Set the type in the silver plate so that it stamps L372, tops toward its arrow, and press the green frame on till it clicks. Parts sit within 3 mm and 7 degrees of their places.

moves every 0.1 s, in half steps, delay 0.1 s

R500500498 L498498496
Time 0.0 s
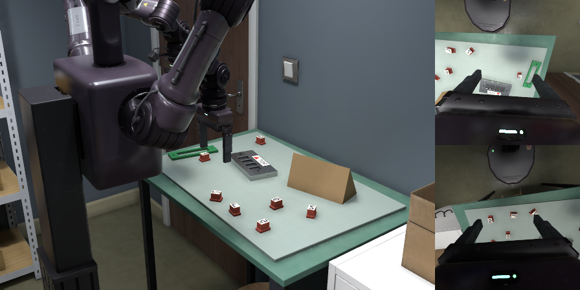C522 R497643577500600500448500586110e504532510 L469630655500600500448500586110e394545661

R500494498 L498494496
R498484496e500484502 L500484498e504482500
R498468496e502468504 L500468498e506466502
R498456496e502458502 L498454496e504456500
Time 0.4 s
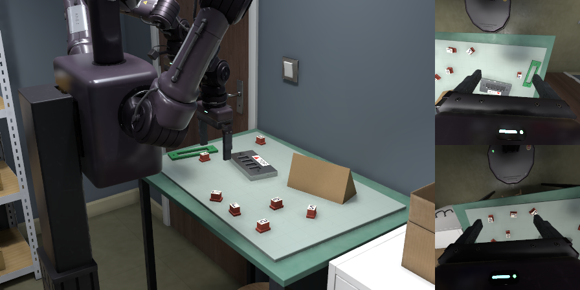C522 R497640578500600500448500586110e504531510 L469627655500600500448500586110e394544661

R498448496e498458496 L498446496e502454496
R500452496e498460498 L498452496e504456498
R500456498e500460500 L500456496e504458500
R500460498e502460502 L500460498e504460502
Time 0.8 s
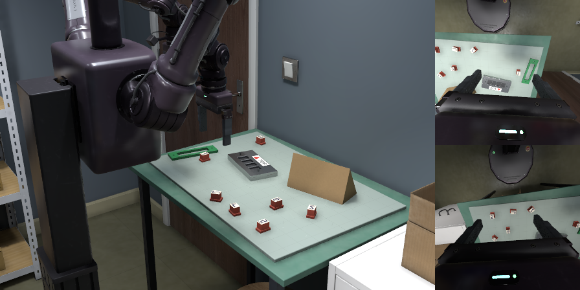C522 R497630577500600500448500586110e504522509 L468616654500600500448500586110e393534660

R500460498e502460502 L500458498e504458500
R498460498e502460502 L498460498e504458500
R498460496e500460502 L498460498e504460502
R498460496e502460502 L498460496e504460502
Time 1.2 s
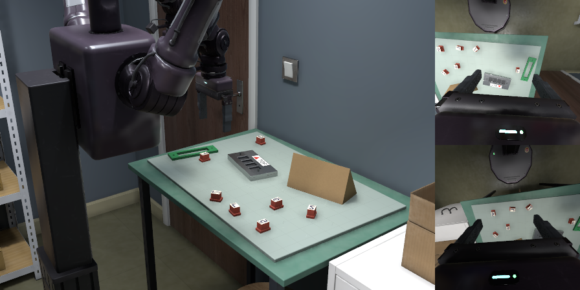C522 R497621578500600500448500586110e504513509 L469607655500600500448500586110e393525660

R500466496e505462508 L500466496e506460504
R500482498e507470512 L500480496e508470505
hold
hold
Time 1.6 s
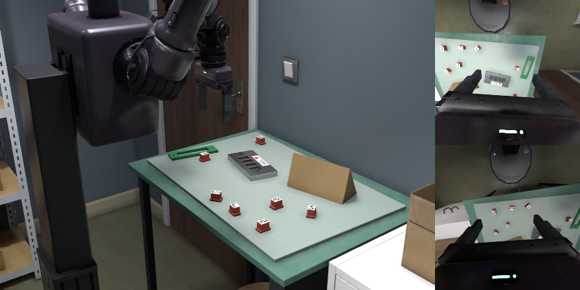C522 R497615577500600500448500586110e504505510 L469602655500600500448500586110e394517661

hold
R498496496
hold
B501502503
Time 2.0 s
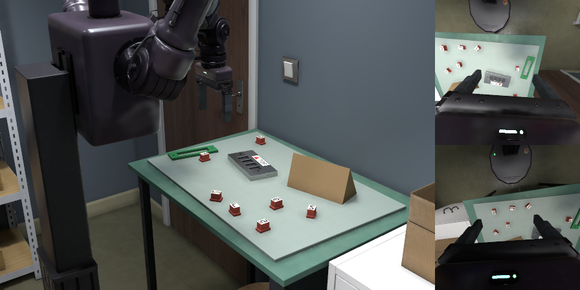C522 R497615578500600500448500586110e504505510 L469602655500600500448500586110e394517661

B504508511
B508517523
B513527535
B516536546
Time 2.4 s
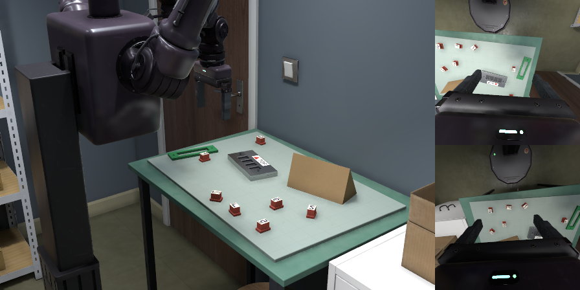C522 R496615584500600501444499583110e505505517 L464601660500600501444499583110e390517664

B519543556
B521548564
B522553570
B523556573
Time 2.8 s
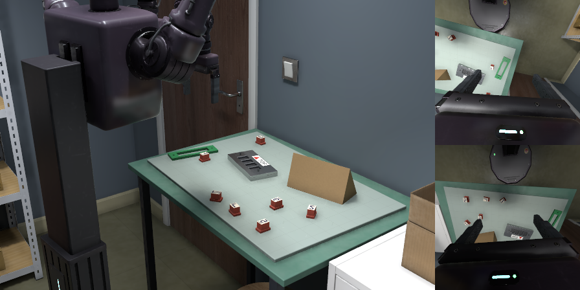C522 R485615620500600500430500572110e507505551 L440602689500600500430500572110e369517676

B523557575
B524557575
B523556573
B522553570
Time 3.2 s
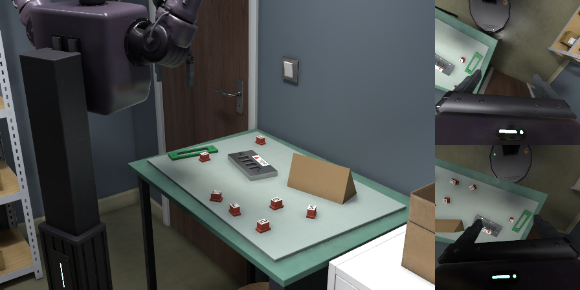C522 R462615659500600500416500554110e500505596 L403602715500600500416500554110e337517687

B520548564
B519542556
B516535546
B512527536
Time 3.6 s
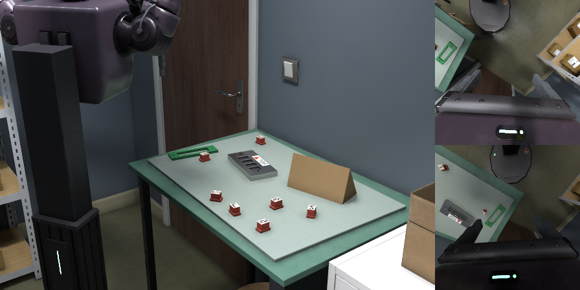C522 R437615687500600500407500537110e486505633 L368602731500600500407500537110e308517690

B508518524
B504509512
hold
hold
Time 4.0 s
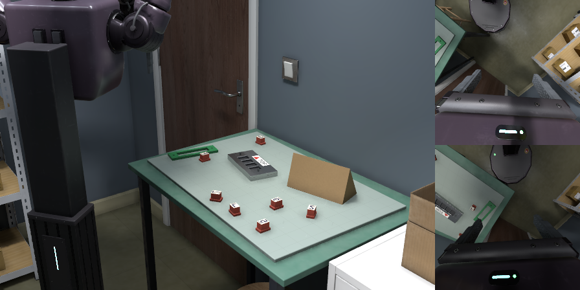C522 R428615694500600500405500531110e479505647 L356602734500600500405500531110e296517690

hold
hold
hold
hold
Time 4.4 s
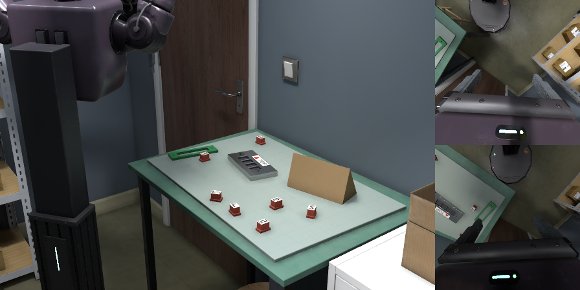C522 R429615693500600500405500532110e478505647 L358602734500600500405500531110e296517690

hold
hold
hold
R506502494500502500460
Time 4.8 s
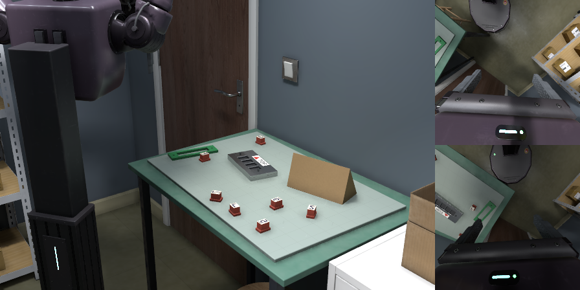C522 R428615694500600500405500531110e478505647 L357602734500600500405500531110e296517690

R510514493500506500460e513512517
R517530489500514500460e532526530
R529550482500526500460e553546542
R540568477500536500460e566564550
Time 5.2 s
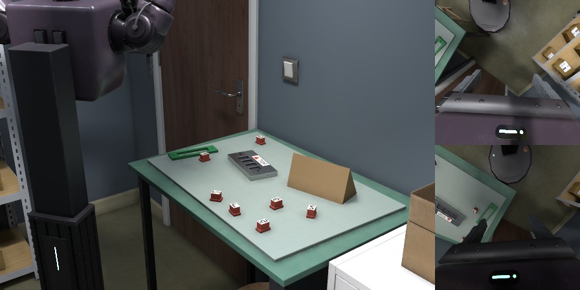C522 R431620692500600500408500539083e481508651 L357602734500600500405500531110e296517690

R550582472500550500472e559566544
R556590468502562500500e563580540
R554590468502568500500e580608532
R552588468500570500500e587630516
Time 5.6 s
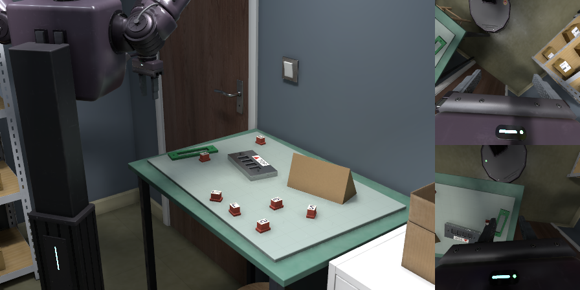C522 R442639687500600500431500573047e496523660 L357602734500600500405500531110e296517690

R554582466500574500500e585636486
R555576462500576500500e579634452
R559570454500578498500e567620425
R562560447500580498500e551588402
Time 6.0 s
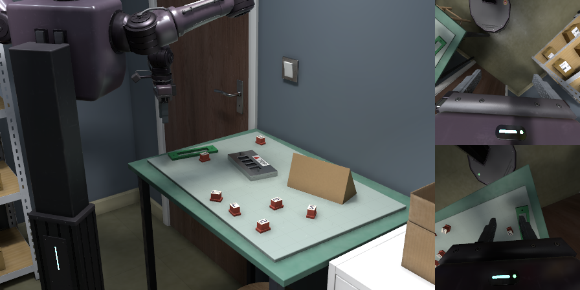C522 R454657680499600500482500598047e514552657 L357602734500600500405500531110e296517690

R562546441502580498500e539566375
R564536435502578500500e526546360
R563522431500578500500
R561510432500574500500
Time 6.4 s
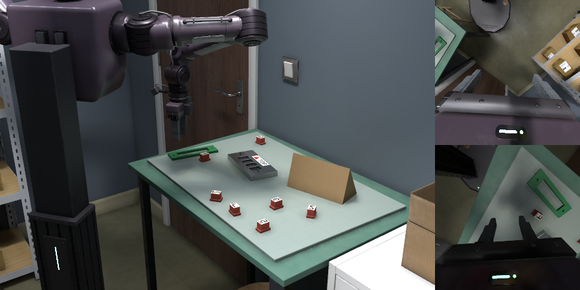C522 R469667666499600500541500591047e523568630 L357601734500600500405500531110e296518690

R546504447500554498500
R522502470500530498500e479524429
R507502483500518500500e481528457
R507500487500516500500e479532457
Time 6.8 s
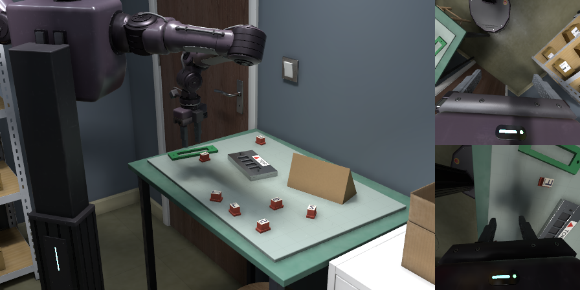C522 R477668656500600501571500571047e519575601 L358602733500600500405500531110e296517690

R511500483500516500500e477522460
R511502479500516500500
R510500477500516500500
R513500479500518500500
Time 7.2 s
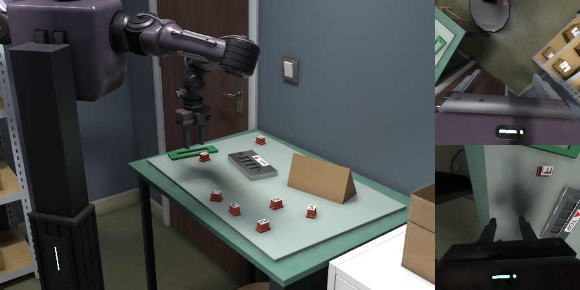C522 R479669653499600500579500561047e514581591 L357602734500600500405500531110e296517690

R513502479500520500500e480498469
R525510458500536500500e456486441
R539520429500560500500e427466409
R546530409500572498500e415448408
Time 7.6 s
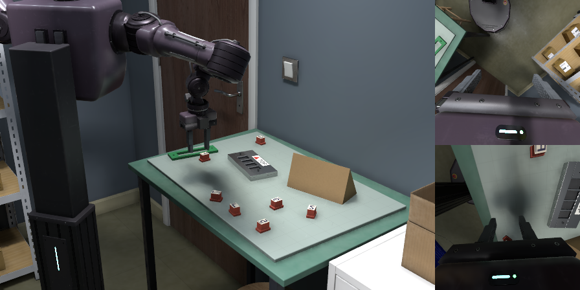C522 R484670646499600500591501541047e506581580 L358602734500600500405500531110e296517690

R543536403500570498500e412454422
R536540409500562498500e430456449
R528542420500552500500e464448476
R521538434500540500500e496446500
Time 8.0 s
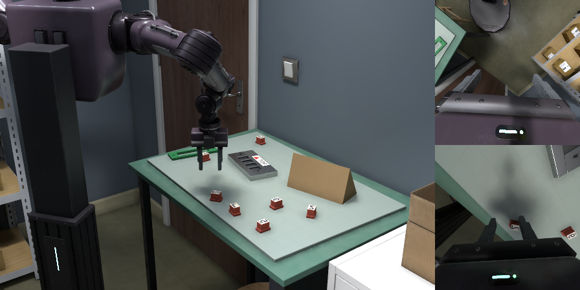C522 R493679625500600500600500491047e488571563 L357601733500600500405500531110e296517690

R518534449500530500500e509456509
R511528463500520500500e511472509
R506520475500512498500e511488509
R501514484500508498500e511490507
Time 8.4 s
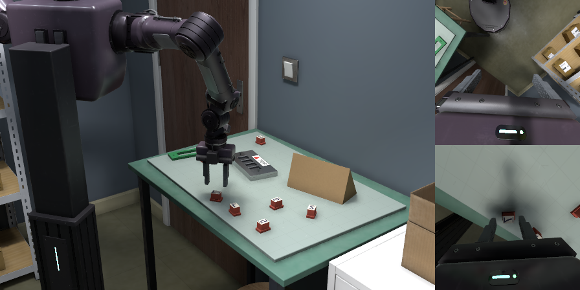C522 R497686615500600500596500471047e489561564 L358602734500600500405500531110e297517690

R499508492e513494509
R498502498500502500500e511494507
R498500500
hold
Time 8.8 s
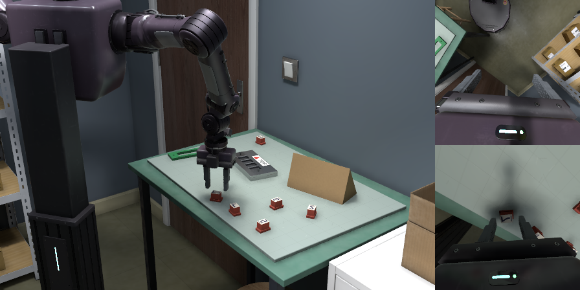C522 R497688614500600500595500468047e491560566 L357602734500600500405500531110e297517690

hold
hold
hold
R496498496
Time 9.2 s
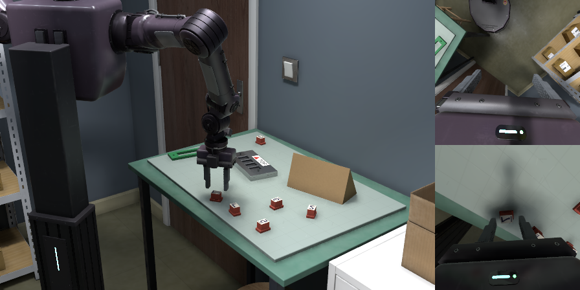C522 R497688614500600500595500468047e491560566 L358602734500600500405500531110e297517690

hold
R496498498
hold
hold
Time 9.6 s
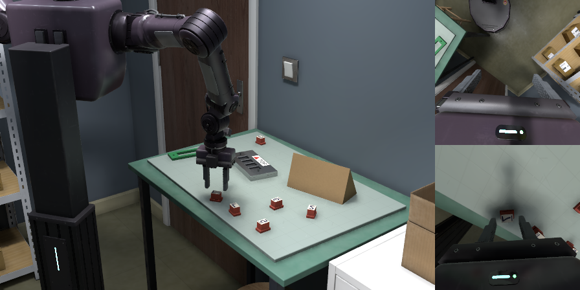C522 R497688614500600500595500468047e491560566 L358602734500600500405500531110e297517690

R498512496
R498524496500502500500
R498528498
R498526500e513520507
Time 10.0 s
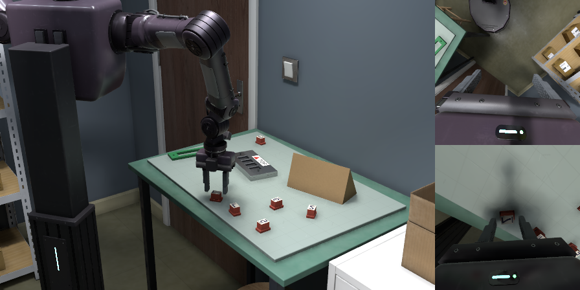C522 R497691613500600500594500467047e493561567 L357602734500600500405500531110e297517690

R498518498
R498508498
R498502498
hold
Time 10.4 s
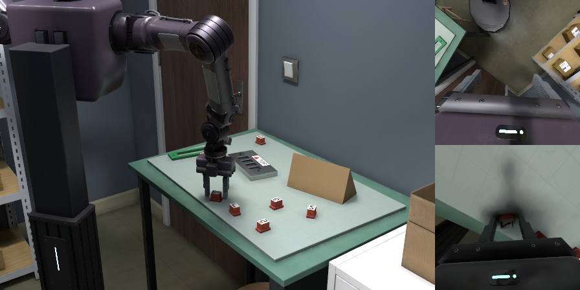C522 R497695613500600500594500467047e495564568 L358602734500600500405500531110e297517690

hold
R498500500500500500460
R498500500500500500460
R498498498500500500460
hold
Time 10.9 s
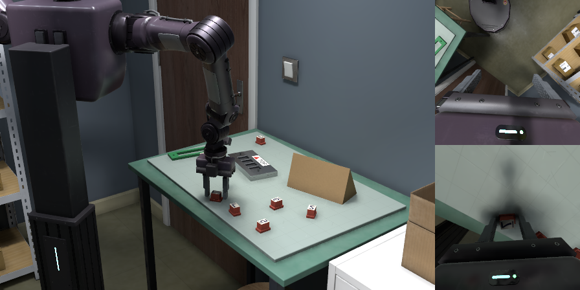C522 R497695614500600500594500467047e495564568 L358602734500600500405500531110e297517690

hold
R498500498500500500464
hold
hold
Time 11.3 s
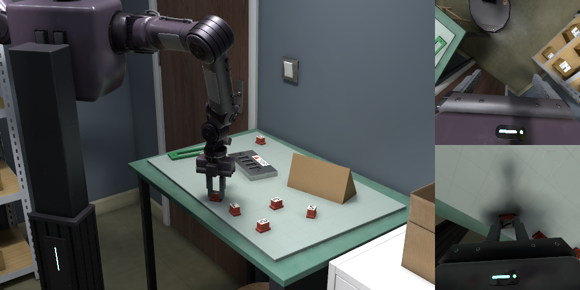C522 R497695613500600500594500467026e495564568 L357602734500600500405500531110e297517690

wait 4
R500484504502506500500
R505468512502514502500
R512466533500532502500
R520472555500552502500e510524505
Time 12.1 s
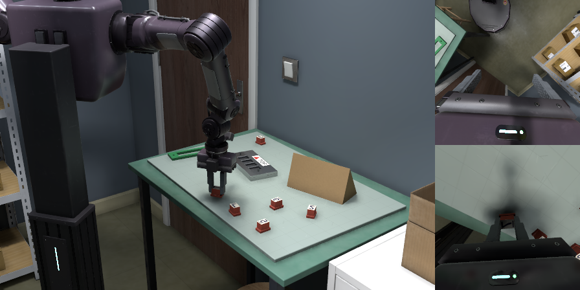C522 R498690616499600501591501459026e493563567 L358602734500600500405500531110e297517690

R527478570502568502500e521538513 L498500500
R531482574502580504500e531540520
R531488572502586504500e534538528
R529492570504588502500e530536532
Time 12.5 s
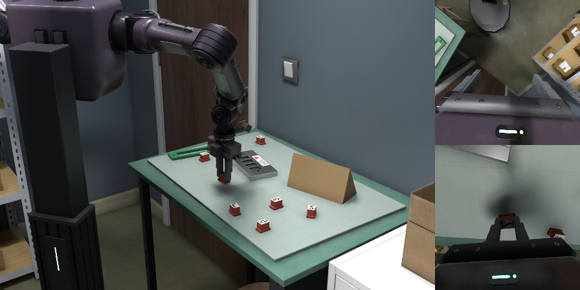C522 R504686631498600503557504418026e497569570 L358602734500600500405500531110e297517690

R527494566504590502500e539518541
R527494566504590500500e552494560
R527496566504590500500e551492563
R527496566506588500500e542494561
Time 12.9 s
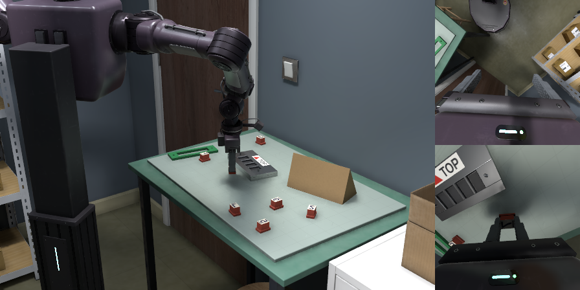C522 R511685646500600506493506400026e506573579 L358602734500600500405500531110e296517690

R529494566504588498500e538504559
R529490566504588498500
R529486566504580498500
R526486560502570498500
